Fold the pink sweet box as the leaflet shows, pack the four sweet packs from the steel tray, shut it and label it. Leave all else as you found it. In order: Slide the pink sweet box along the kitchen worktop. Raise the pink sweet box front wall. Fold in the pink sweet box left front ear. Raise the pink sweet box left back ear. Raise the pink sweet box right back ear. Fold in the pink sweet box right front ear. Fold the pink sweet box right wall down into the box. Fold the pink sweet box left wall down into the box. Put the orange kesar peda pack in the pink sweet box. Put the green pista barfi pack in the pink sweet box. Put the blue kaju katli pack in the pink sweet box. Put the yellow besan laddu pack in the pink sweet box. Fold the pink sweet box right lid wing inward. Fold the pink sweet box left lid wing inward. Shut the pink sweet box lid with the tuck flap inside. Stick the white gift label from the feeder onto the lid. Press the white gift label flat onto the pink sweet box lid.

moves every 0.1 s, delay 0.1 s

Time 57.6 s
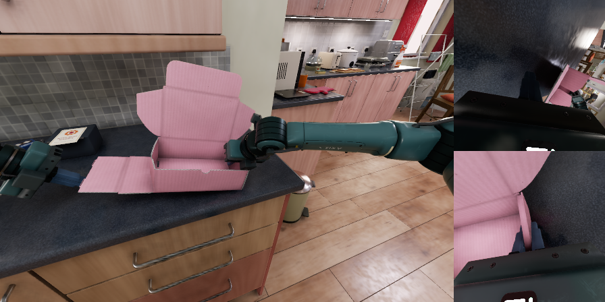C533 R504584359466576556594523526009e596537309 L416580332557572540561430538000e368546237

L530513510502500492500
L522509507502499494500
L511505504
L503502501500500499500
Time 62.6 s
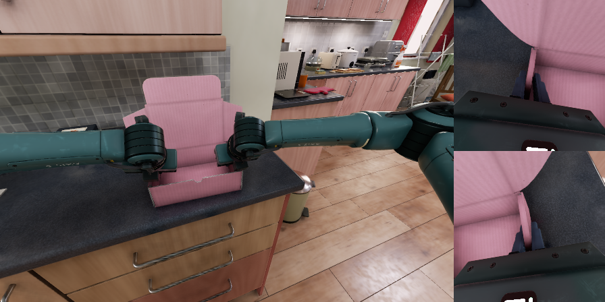C533 R503584359484578561596498527009e585533314 L449580346474576560596512526013e397530281

L501502502503500487492
L501502502502499490494
L500502502501499496495
L500502501500500499495
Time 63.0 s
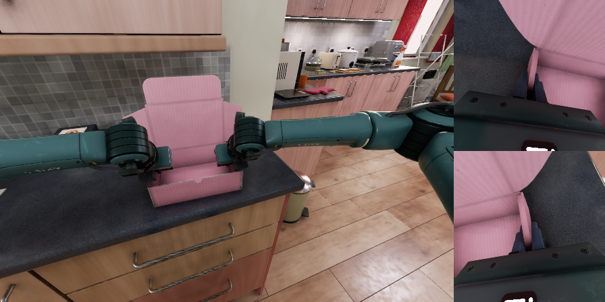C533 R503584359484578561596498527009e585533314 L449580346483576562596500527009e392532278

L500502501500500500495
hold
R501507501502500500504
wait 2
L500507501500500500507
L500512501
L499516501
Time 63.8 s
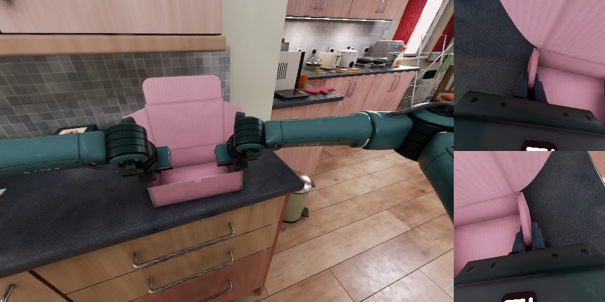C533 R503584360484578561596498527009e585533314 L449580346483576562596500527009e392533278

L499517500
L499516500
L499515501
L499514501
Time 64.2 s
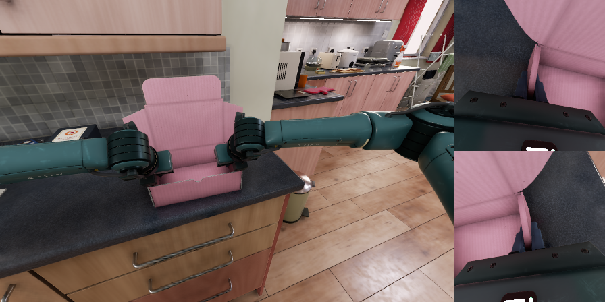C533 R503584360484577561596498527009e585533315 L449583346483576562596499527010e392534278

L499514501500500501510
L499514501500500501504
hold
L499514502
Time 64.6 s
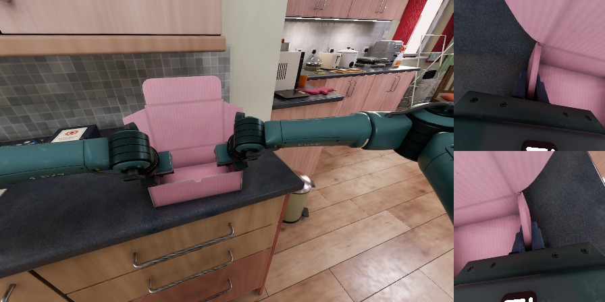C533 R503584360484577561596498527009e585533315 L449583346483577561596500527013e392534279

hold
L498514502
L498513502
L498508502
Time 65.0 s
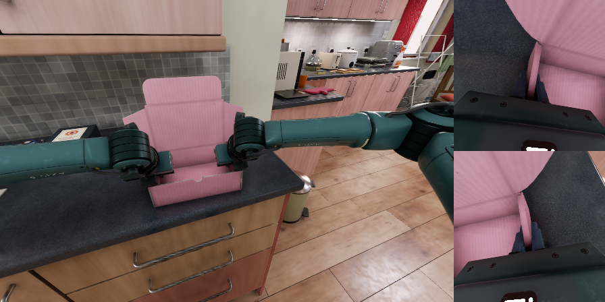C533 R503584360484577561596498527009e585533315 L449584346484578561596499527013e392534278

L498502502502500501510
L498494502
L498487502
L500488502
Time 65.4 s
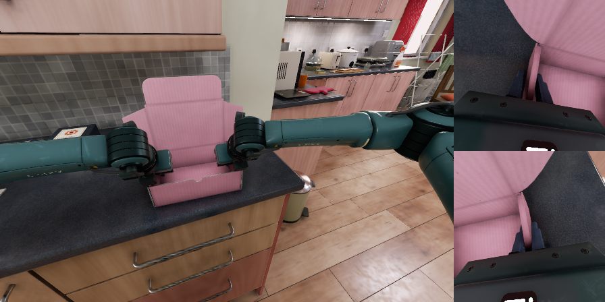C533 R503584359484577561596498527009e586533314 L449581346483577561596499527023e392533278

L500495501
hold
hold
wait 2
R501506501502500499517
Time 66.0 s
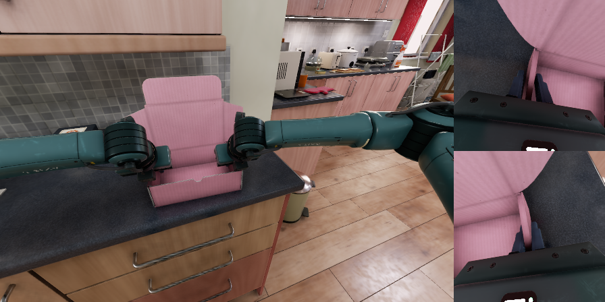C533 R503584359484577561596498527011e586533314 L449579346483577562596500527023e392532278

R501504501
hold
hold
hold
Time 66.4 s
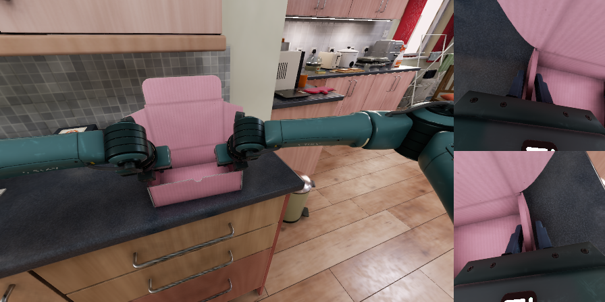C533 R503584359485577562596497527026e585533314 L449579346483577562596500527023e392532277

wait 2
R501497499 L500493499
R501488497 L501484497
R502473494 L502471494
R503463491 L503463491
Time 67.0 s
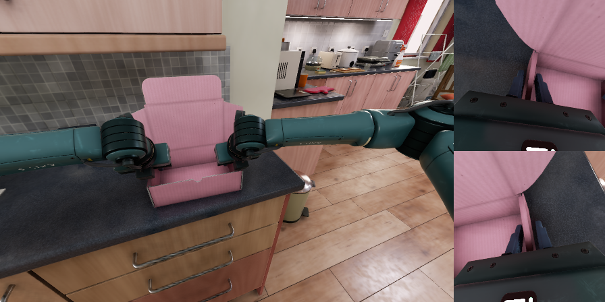C533 R503581358485577562596497527026e586530313 L449575345483577562596500527023e392529276

R504466485 L504467485
R506475480500500501540 L504475479499500500512
R512484480499501503540 L499484475498498499500
R519490483497503505540 L493491472496495498500e491490488
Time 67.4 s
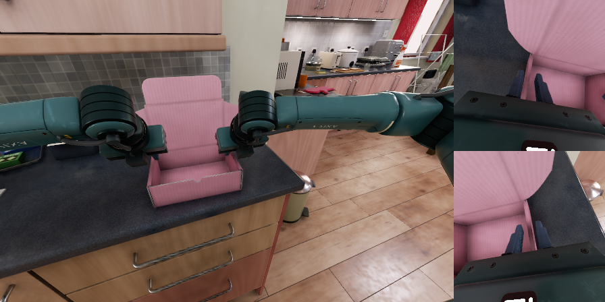C533 R506568352484577562596498527032e591526310 L451562338483577562596499527029e391523274

R530495484495505509533 L484497466492492496500
R539497484494507512500 L477499459489490494500
R544498483493509514500 L473499455488488492500
R546498482493510514500 L472499454488487492500
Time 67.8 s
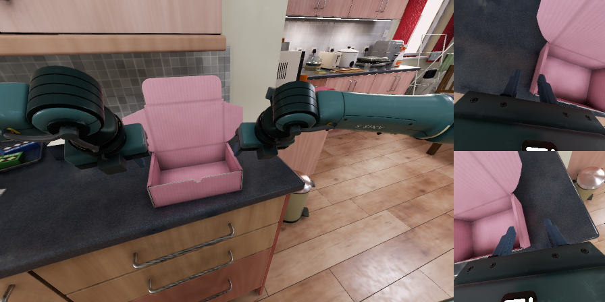C533 R519565344478578558597514518068e608530299 L443560322482585550592496538035e383522264

R547498482492510513500 L472499453488488492500
R548498481491510513500 L473499452487488492500
R549497481491511513500 L472499452487487492500
R550497481491511512500 L473498453487487493500
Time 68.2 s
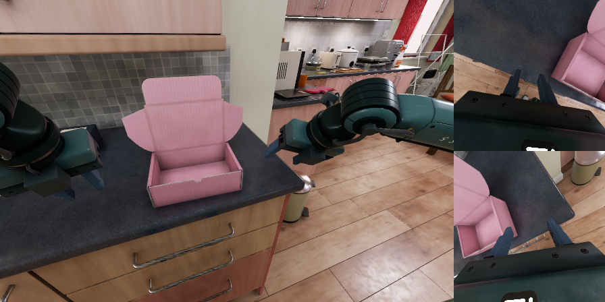C533 R542564336470580552593537498070e626537276 L431560300487595529582494557035e374525249

R550497482491511511500 L473498453487487493500
R550497482491512511500 L473498454487488492500
R551497481490513510500e509519447 L473498454488488492500
R550497481490513510500e505520453 L476498457488489493500
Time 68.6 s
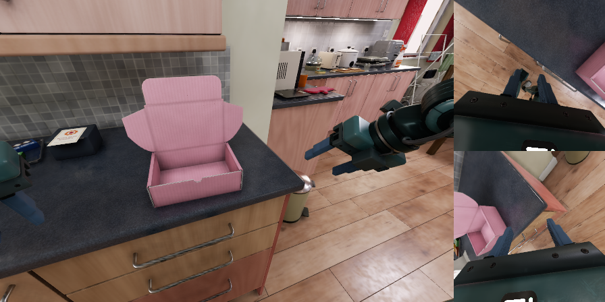C533 R561563329465581548585549480070e633544252 L421559282494599512571496570035e368531231

R550497482490513509500 L482498467490491495500
R551498482490513509500 L488499479494494497500
R550498482491513508500 L493500490497497498500
R546497483491513507500 L498500496
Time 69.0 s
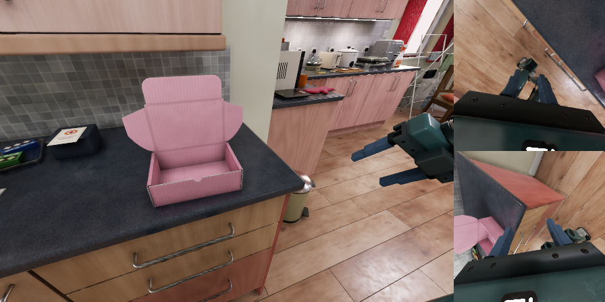C533 R582561321462582543571555457070e633550235 L414558270500600501563499578035e366535220

R535498488493510505500e497508485
R523499492495507503500
R511500496
R503500499499501500500
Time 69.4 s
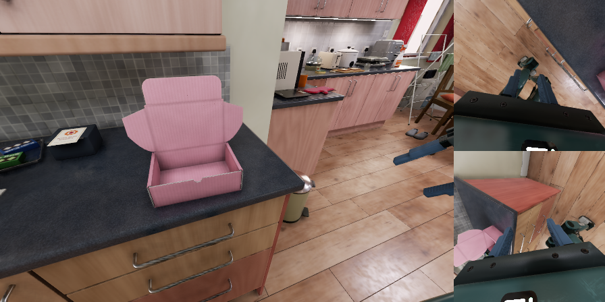C533 R595560316462583541561556444070e632553230 L414558270500600500563500578035e366535220

hold
hold
hold
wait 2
L500499499
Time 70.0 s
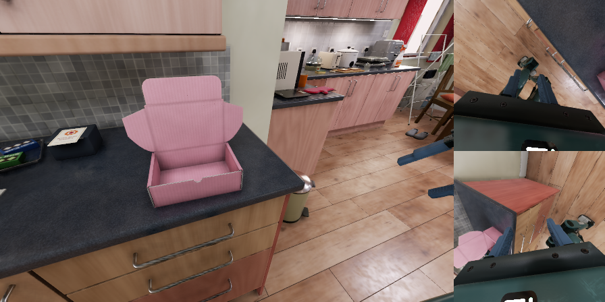C533 R596560316462583541561555443070e632553230 L414558270500600500563500578035e366535220

hold
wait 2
B500501501
B501505504
R500500500 B502509509
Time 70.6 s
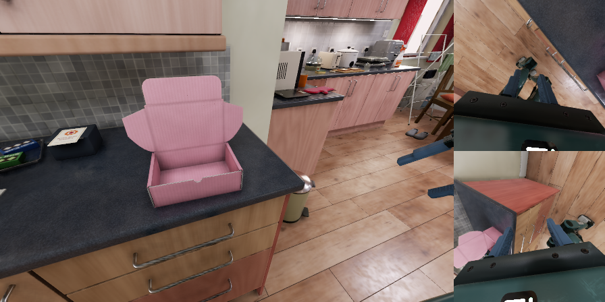C533 R596561316462583541561555443070e631553231 L414558269500600500563500578035e366535220

B503514514
B504519519
B505524523
B505527527
